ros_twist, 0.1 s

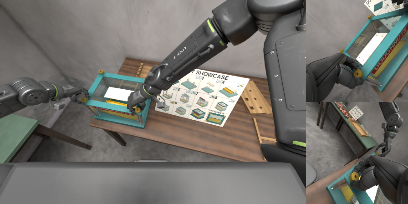R 361 71 206, -1 0 -100, -13 99 0, 17, tips 11 23 105, 20 53 106, 5 52 105, -8 35 48, -18 34 44. L 415 333 204, -1 1 -100, -90 43 1, 17, tips 14 -26 104, 19 -55 105, 5 -55 105, -9 -35 48, -18 -34 44. Base. Head 0 58. Camera 122 2 666, 52 0 -85, 0 -100 0

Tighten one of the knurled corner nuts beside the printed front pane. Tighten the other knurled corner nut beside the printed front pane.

right_twist: {linear: {x: 0.002, y: 0.005, z: 0.000}, angular: {x: 0.01, y: 0.04, z: -1.15}}
right_gripper: {position: 0.002}
right_thumb: {thumb_x: 0.005, thumb_y: 0.025, thumb_z: -0.015}
right_index: {index_x: -0.004, index_y: -0.015, index_z: -0.005}
right_middle: {middle_x: 0.000, middle_y: -0.010, middle_z: -0.010}
right_ring: {ring_x: 0.000, ring_y: 0.000, ring_z: 0.000}
right_little: {little_x: 0.000, little_y: 0.000, little_z: 0.000}
left_twist: {linear: {x: 0.001, y: 0.001, z: 0.004}, angular: {x: 0.00, y: -0.01, z: -1.22}}
left_gripper: {position: 0.002}
left_thumb: {thumb_x: -0.010, thumb_y: 0.001, thumb_z: -0.004}
left_index: {index_x: 0.000, index_y: 0.000, index_z: 0.000}
left_middle: {middle_x: 0.000, middle_y: 0.000, middle_z: 0.000}
left_ring: {ring_x: -0.003, ring_y: -0.009, ring_z: -0.011}
left_little: {little_x: 0.000, little_y: 0.000, little_z: 0.000}
cmd_vel: {linear: {x: 0.000, y: 0.000}, angular: {z: 0.00}}
head: {pan: 0.00, tilt: 0.00}
